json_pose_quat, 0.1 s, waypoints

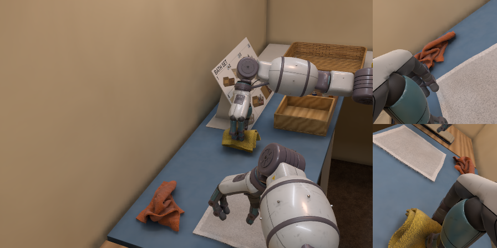R 731 -299 869, 0 2 -100, 9 100 2, 11, tips 20 33 154, 25 65 155, 6 65 155. L 606 149 905, 2 0 -100, -100 7 -2, 52, tips 21 -22 153, 30 -94 155, 6 -95 154. Camera 343 943 1693, 38 -77 -50, -91 -40 -8
{"right": {"position": [0.731, -0.299, 0.869], "rotation": [0.002, -0.043, -0.999, -0.011], "gripper": 0.011, "thumb": [0.020, 0.033, 0.154], "index": [0.025, 0.065, 0.155], "middle": [0.006, 0.065, 0.155]}, "left": {"position": [0.606, 0.149, 0.905], "rotation": [0.009, -0.682, 0.731, -0.006], "gripper": 0.052, "thumb": [0.021, -0.022, 0.153], "index": [0.030, -0.094, 0.155], "middle": [0.006, -0.095, 0.154]}}

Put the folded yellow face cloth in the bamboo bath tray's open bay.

{"right": {"position": [0.724, -0.301, 0.888], "rotation": [0.003, -0.043, -0.999, -0.012], "gripper": 0.000, "thumb": [0.024, 0.063, 0.145], "index": [0.029, 0.047, 0.147], "middle": [0.007, 0.056, 0.151]}, "left": {"rotation": [0.006, -0.682, 0.731, 0.000], "gripper": 0.051, "middle": [0.006, -0.094, 0.154]}}
